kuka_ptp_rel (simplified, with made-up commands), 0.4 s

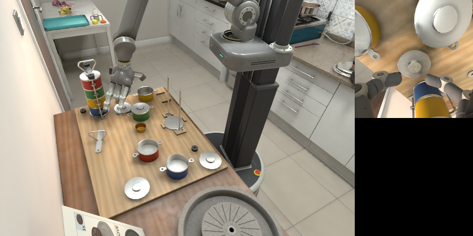R joints 4 45 4 110 -17 19 -59, 605 -5 74, 16 -1 -99, 43 90 6, 42, tips 0 -34 158, 30 125 157, 0 31 160, -30 125 157. Torso joints 855. Base. Camera 569 918 701, -19 -74 -64, -97 24 1

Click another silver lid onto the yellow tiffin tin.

PTP_REL {A1 1.62, A2 6.35, A3 2.10, A4 -9.90, A5 -2.28, A6 13.79, A7 -6.15}
